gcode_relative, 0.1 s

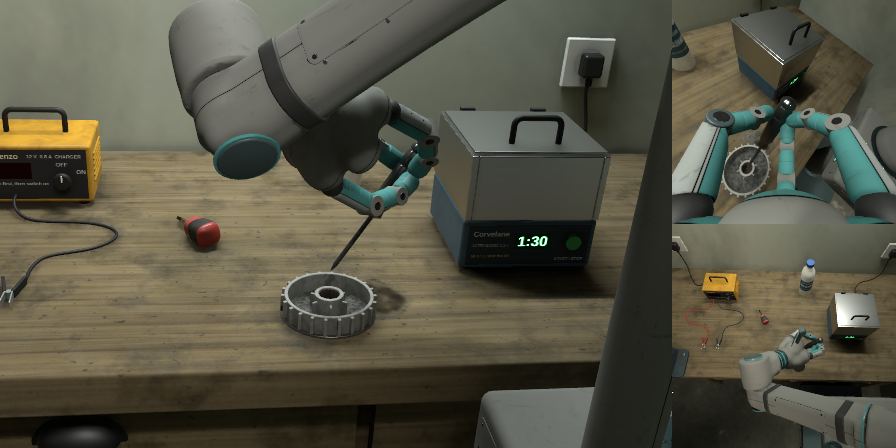R 331 268 175, 45 -70 -55, -89 -42 -20, 13, tips 0 -26 178, 10 8 173, -5 9 174. Camera -511 474 526, 89 -14 -44, -13 -99 6

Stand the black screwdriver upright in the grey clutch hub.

G91 G1 X0.0 Y0.0 Z-5.0 A0.0 B0.0 C0.0 S0.0
